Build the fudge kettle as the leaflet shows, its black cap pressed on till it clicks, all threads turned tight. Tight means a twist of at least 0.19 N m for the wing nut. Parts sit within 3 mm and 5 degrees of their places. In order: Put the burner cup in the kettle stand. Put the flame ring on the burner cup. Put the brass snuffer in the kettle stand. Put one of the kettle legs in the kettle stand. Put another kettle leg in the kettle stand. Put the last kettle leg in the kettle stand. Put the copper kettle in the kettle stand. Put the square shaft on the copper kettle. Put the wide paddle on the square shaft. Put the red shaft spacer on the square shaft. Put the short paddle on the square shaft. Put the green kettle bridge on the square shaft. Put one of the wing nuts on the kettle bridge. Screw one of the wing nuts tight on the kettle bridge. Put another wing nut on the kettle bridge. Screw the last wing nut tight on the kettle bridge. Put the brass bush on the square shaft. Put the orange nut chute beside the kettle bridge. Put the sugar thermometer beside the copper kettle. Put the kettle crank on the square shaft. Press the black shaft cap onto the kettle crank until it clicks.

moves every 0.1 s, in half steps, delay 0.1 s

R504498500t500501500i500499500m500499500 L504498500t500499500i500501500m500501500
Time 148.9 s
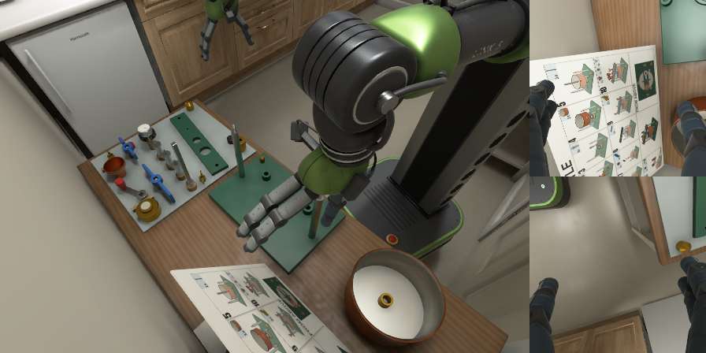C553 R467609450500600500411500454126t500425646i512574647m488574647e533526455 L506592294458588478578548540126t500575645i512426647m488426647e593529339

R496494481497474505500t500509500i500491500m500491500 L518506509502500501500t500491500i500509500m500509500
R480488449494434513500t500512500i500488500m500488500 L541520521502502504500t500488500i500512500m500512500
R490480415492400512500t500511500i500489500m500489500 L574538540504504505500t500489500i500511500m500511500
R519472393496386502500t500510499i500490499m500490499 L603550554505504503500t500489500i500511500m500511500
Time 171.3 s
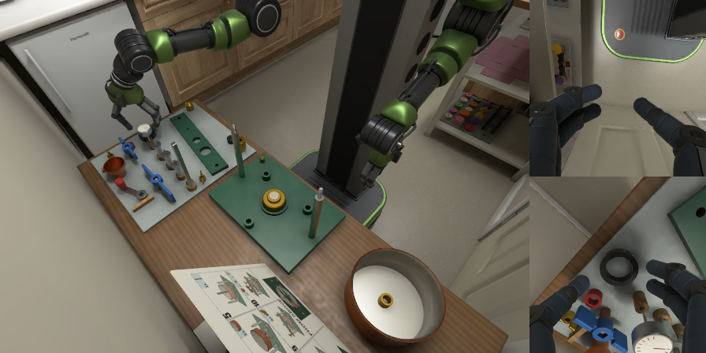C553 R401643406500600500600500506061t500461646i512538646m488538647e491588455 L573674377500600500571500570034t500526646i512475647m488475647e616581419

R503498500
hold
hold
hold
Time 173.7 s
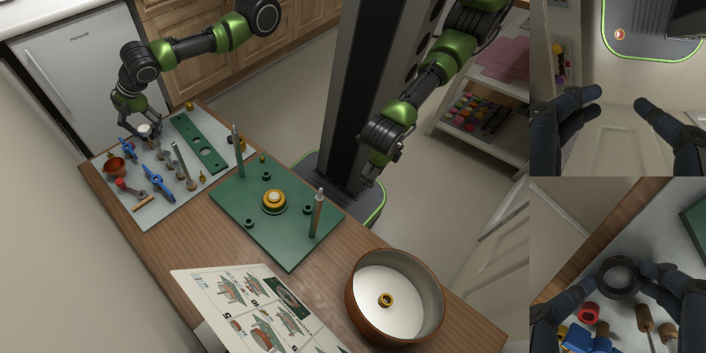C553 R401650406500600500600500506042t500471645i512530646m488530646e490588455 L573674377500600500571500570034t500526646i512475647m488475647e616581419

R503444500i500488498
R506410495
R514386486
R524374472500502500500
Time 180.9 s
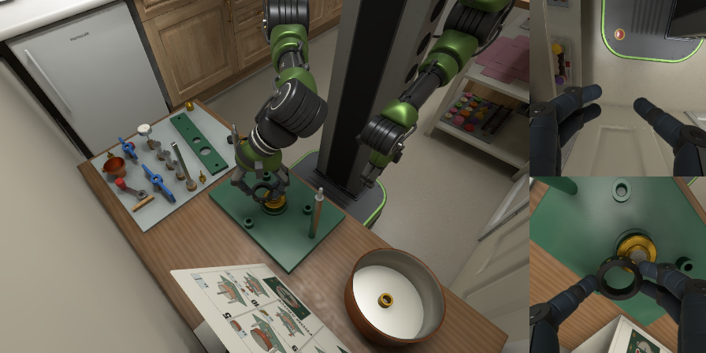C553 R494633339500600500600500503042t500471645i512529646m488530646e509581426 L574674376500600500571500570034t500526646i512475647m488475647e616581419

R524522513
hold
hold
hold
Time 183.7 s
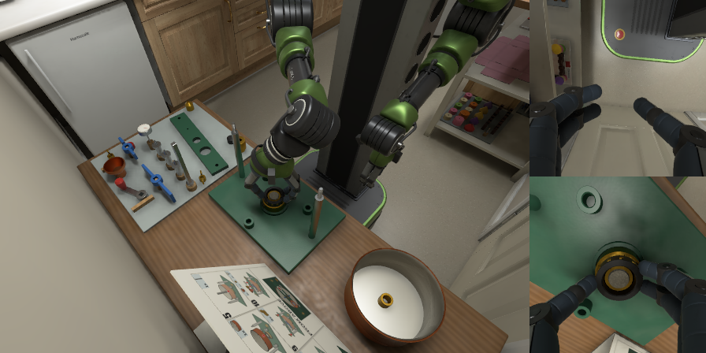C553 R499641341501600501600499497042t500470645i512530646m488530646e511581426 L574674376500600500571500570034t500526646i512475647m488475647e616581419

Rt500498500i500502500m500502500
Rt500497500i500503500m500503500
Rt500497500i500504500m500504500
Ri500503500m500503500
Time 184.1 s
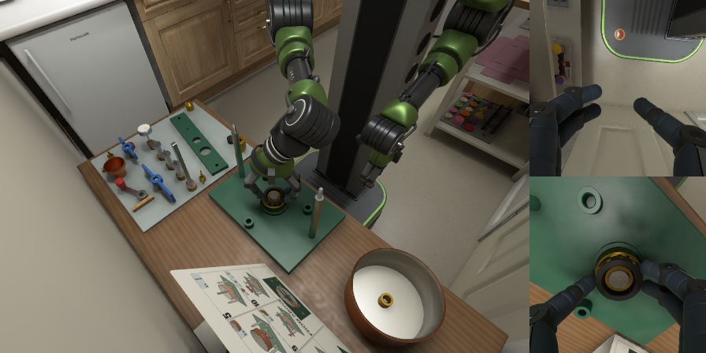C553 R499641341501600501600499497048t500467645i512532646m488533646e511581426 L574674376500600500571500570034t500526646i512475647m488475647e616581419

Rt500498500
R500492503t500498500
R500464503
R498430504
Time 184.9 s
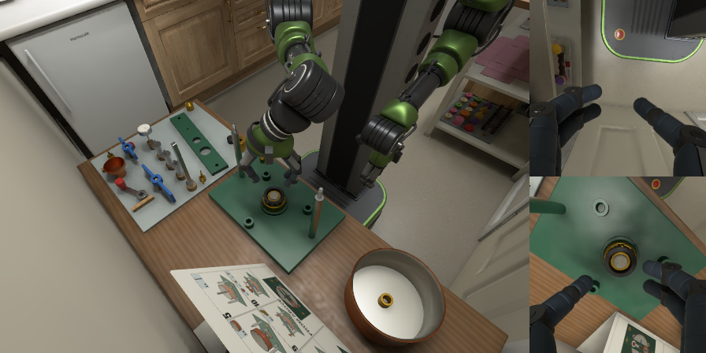C553 R498623342500600500600500497053t500465645i512534646m488535646e511581426 L574674376500600500571500570034t500526646i512475647m488475647e616581419

R460376549488492505500
R449390564485490507500
R437414587486492509500
R429438605488498508500
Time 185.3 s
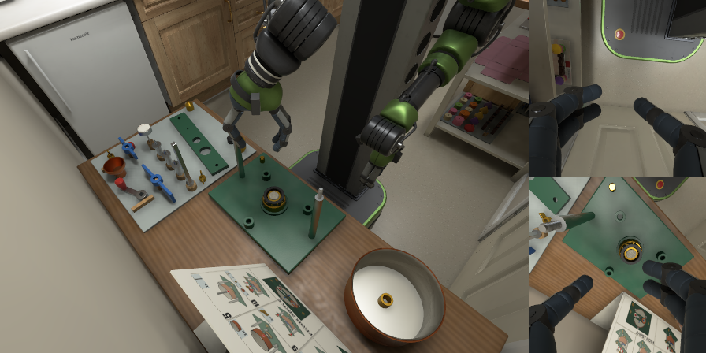C553 R491602350498600493600502502053t500465645i512534646m488535646e509583430 L574674376500600500571500570034t500526646i512475647m488475647e616581419

R422464618494506505500
R419484624498512504500
R419502624503518503500
R419514621504522499500
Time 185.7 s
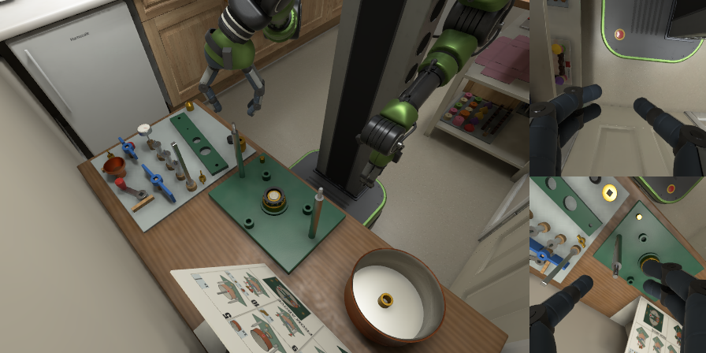C553 R478596369495599489600505498053t500465645i512534646m488535646e507588444 L574674377500600500571500570034t500526646i512475647m488475647e616581419

R418524617506528498500
R421532614509532495500
R421542611509534495500
R424548609509536495500
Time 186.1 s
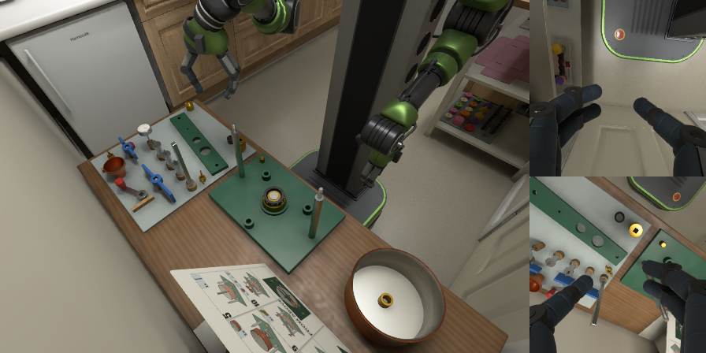C553 R464600389496600493598503482053t500465645i512534646m488535646e506591458 L574674377500600500571500570034t500526646i512475647m488475647e616581419

R424558606509536495500
R426564605509536495500
R426570602509536495500
R426572599506536498500
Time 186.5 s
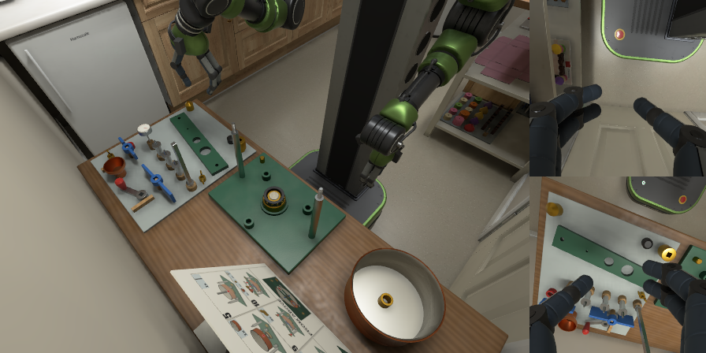C553 R451610407499600499592501462053t500465645i512534646m488535646e508591467 L574674377500600500571500570034t500526646i512475647m488475647e616581419

R429576599504534499500
R432578597503532500500
R435578594504530502500
R439578586501526502500
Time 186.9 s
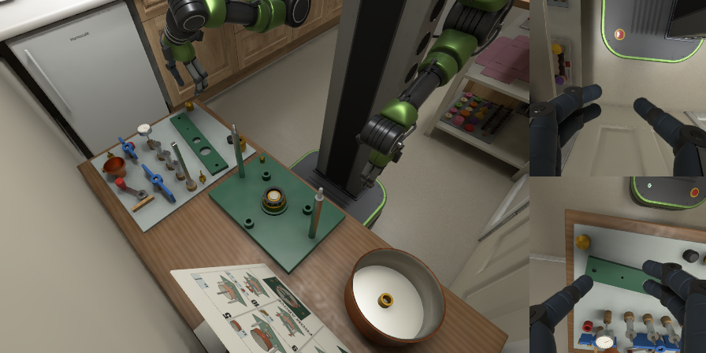C553 R439623424500600501583500444053t500465645i512534646m488535646e512591471 L574674377500600500571500570034t500526646i512475647m488475647e616581419

R450580571498520501500
R461576554496514501500
R477554532
R489528515498504501500
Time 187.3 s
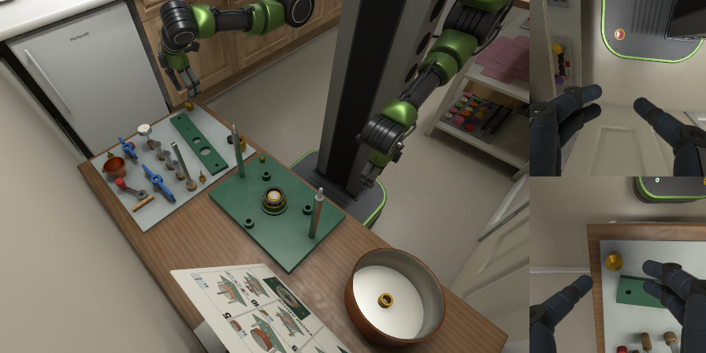C553 R430636436501600500576499435053t500465645i512534646m488535646e514591472 L574674377500600500571500570034t500526646i512475647m488475647e616581419

hold
hold
hold
hold
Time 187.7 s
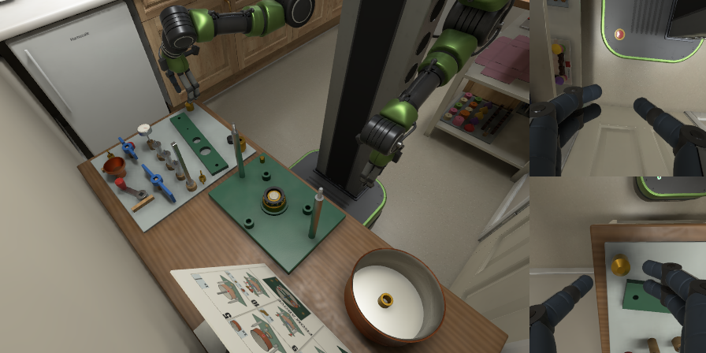C553 R430639437500600500575499434053t500465645i512534646m488535646e515591472 L574674377500600500571500570034t500526646i512475647m488475647e616581419

hold
hold
R502498499
hold
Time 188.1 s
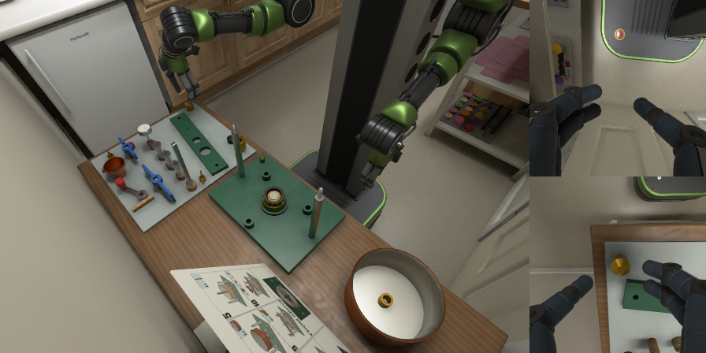C553 R429639437500600500575499434053t500465645i512534646m488535646e515591472 L574674377500600500571500570034t500526646i512475647m488475647e616581419

hold
hold
R503522500
R503544500500500503500
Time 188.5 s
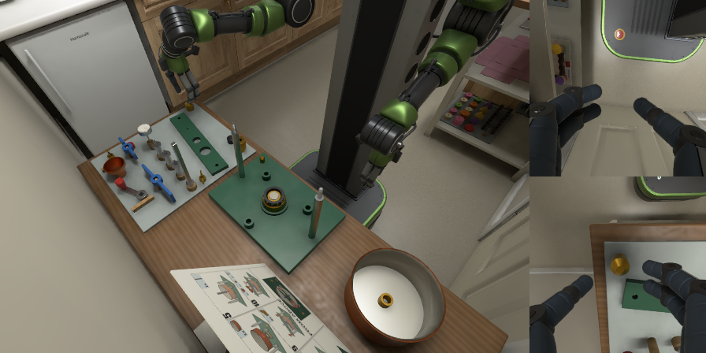C553 R430639437500600500575500434053t500465645i512534646m488535646e515591472 L574674377500600500571500570034t500526646i512475647m488475647e616581419

R503556500
R503550500
R503532500500500500500
hold
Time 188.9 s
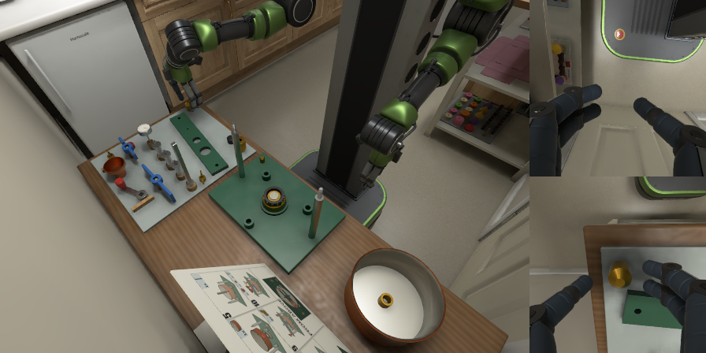C553 R430647437499600500575500434053t500465645i512534646m488535646e516591472 L574674377500600500571500570034t500526646i512475647m488475647e616581419

R500504500
hold
hold
hold
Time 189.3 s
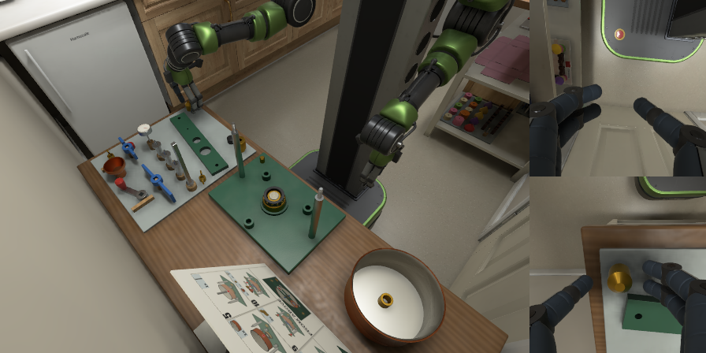C553 R430648436500600500575500434053t500465645i512534646m488535646e515591472 L574674377500600500571500570034t500526646i512475647m488475647e616581419

Rt500508500i500492500m500492500
Rt500512500i500488500m500488500
Rt500511500i500488500m500488500
Rt500511500i500488500m500488500
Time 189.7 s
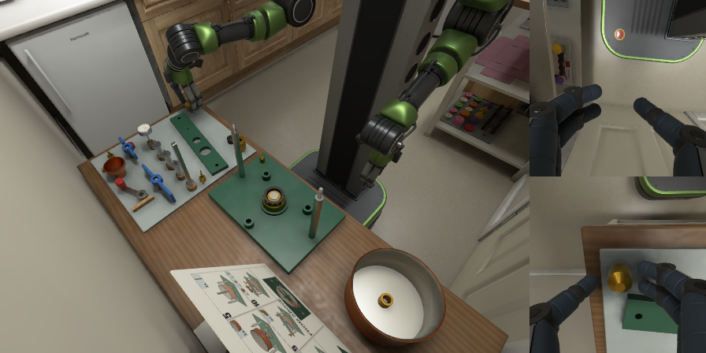C553 R430648436500600500575500434037t500473645i512527646m488527646e515591472 L574674377500600500571500570034t500526646i512475647m488475647e616581419

Rt500501500i500499500m500499500
Rt500506499i500496499m500496499
Rt500504500i500495500m500495500
Ri500496500m500496500
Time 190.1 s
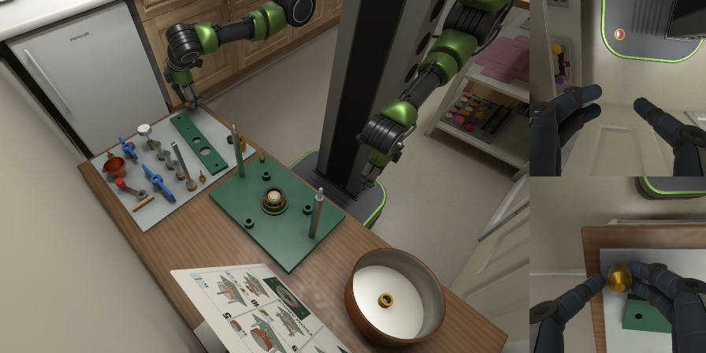C553 R430648436500600500575500434024t500479645i512520646m488521646e515591472 L574674377500600500571500570034t500526646i512475647m488475647e616581419

Rt500503501i500496501m500496501
Rt500503499i500498499m500499499
Rt500508497i500494498m500494498
Rt500513494i500490496m500490496
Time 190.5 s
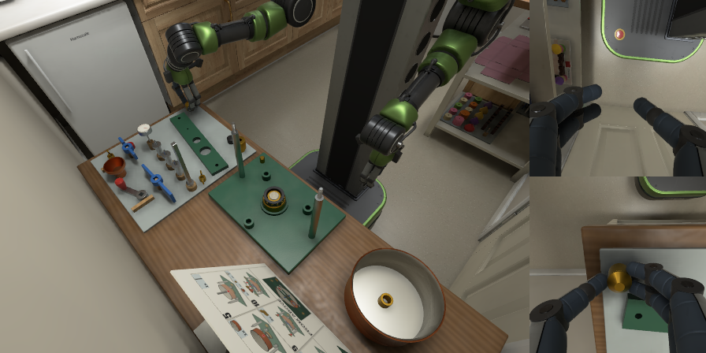C553 R430648436500600500575500434019t500482645i512518647m488518647e515591472 L574674377500600500571500570034t500526646i512475647m488475647e616581419

R504488499t500513494i500490496
R508464494500498500500t500513495i500488496m500489496
R525446477500494500500m500488496
R550442450500486500500
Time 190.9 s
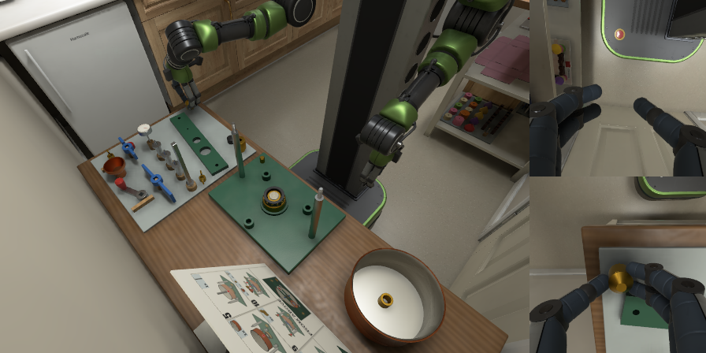C553 R430645436499600500575500434017t500484644i512517646m488518646e516591472 L573674377500600500571500570034t500526646i512475647m488475647e616581419

R576448428500478500500
R590456414500474500500
R594464407500470500500
R596470406499468498500
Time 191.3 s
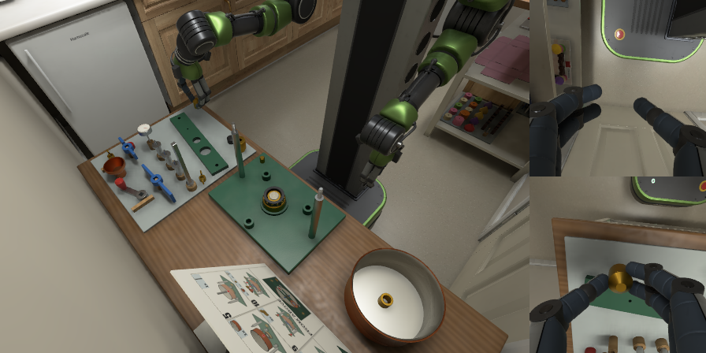C553 R443637424499600500583501444017t500483644i512517646m488517646e517590476 L574674377500600500571500570034t500526646i512475647m488475647e616581419

R597474405499468498500
R597478405499468498500
R598482402499468498500
R598488402499468498500
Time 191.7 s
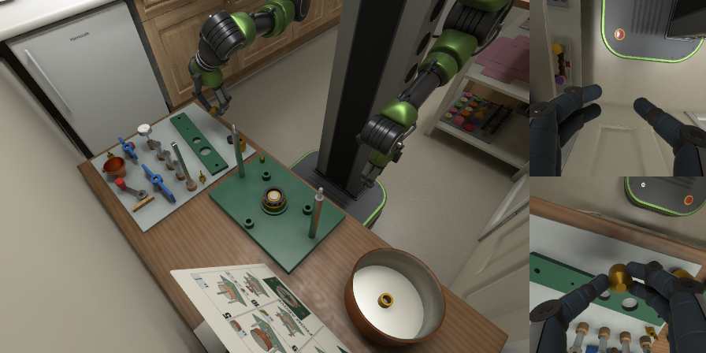C553 R459632407499600500592501460017t500483644i512517646m488517646e514591477 L574674377500600500571500570034t500526646i512475647m488475647e616581419

R599496400500470497500
R600504402500472497500
R599510403499474498500
R599516403499476498500
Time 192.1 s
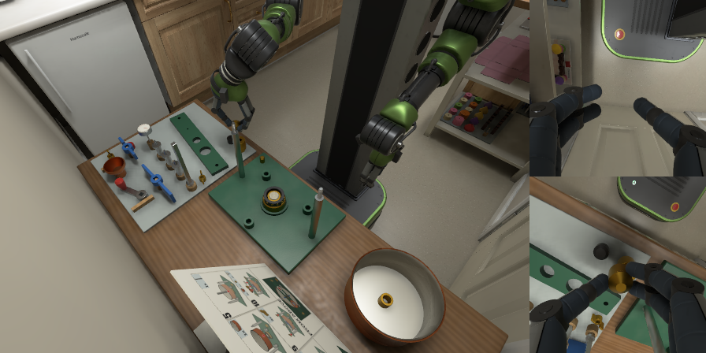C553 R475632391499600500597501477017t500483644i512517646m488517646e510591471 L574674377500600500571500570034t500526646i512475647m488475647e616581419

R587526414499482498500
R565538434499486498500
R542540459
hold
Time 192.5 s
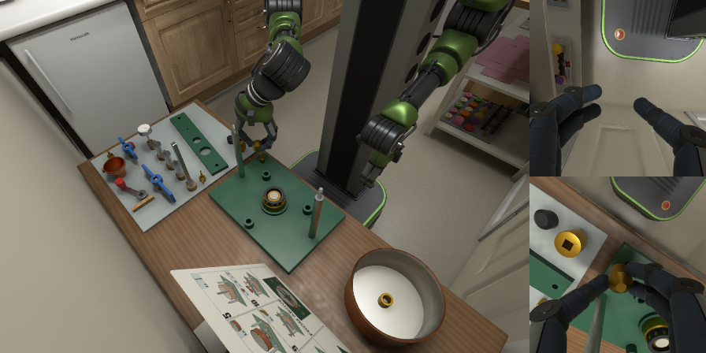C553 R489637377499600500599501488017t500484644i512517646m488517646e509591461 L574674376500600500571500570034t500526646i512475647m488475647e616581419

R508512494
hold
R500500500499500498500
hold
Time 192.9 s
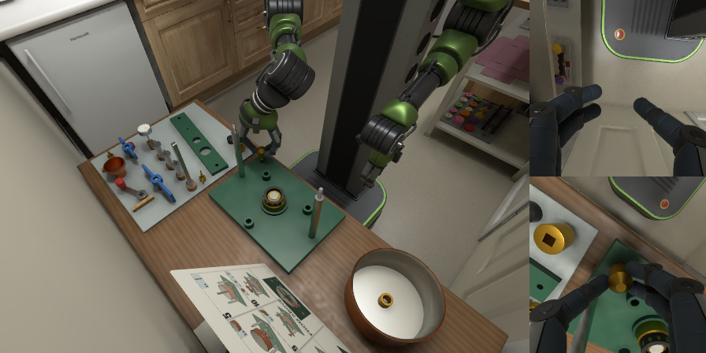C553 R491639375499600500599501489017t500483644i512517646m488517646e509591459 L574674377500600500571500570034t500526646i512475647m488475647e616581419

hold
R498502501500500494500
R497506500499500490500
R497512500499500490500
